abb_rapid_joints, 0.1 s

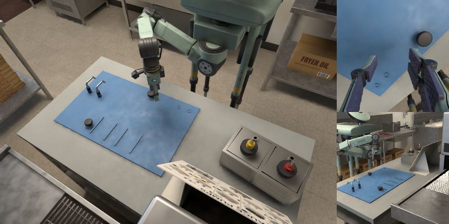R joints 95 107 -58 126 -56 104 90, 510 -141 1019, 0 1 -100, -77 -64 -1, 54. Torso joints 615. Base. Camera 1031 275 1774, -49 -33 -81, -50 86 -5
MoveAbsJ [95.1,107.2,-57.8,125.5,-56.1,103.8,89.7], vmax, fine, tool0;
g_MoveTo 54.0;
Set_torso [615.4];
Set_base [0.0,0.0,0.0];

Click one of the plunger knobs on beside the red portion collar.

MoveAbsJ [104.2,106.4,-60.3,128.0,-58.1,101.8,81.6], vmax, fine, tool0;
Set_base [0.0,0.2,0.0];
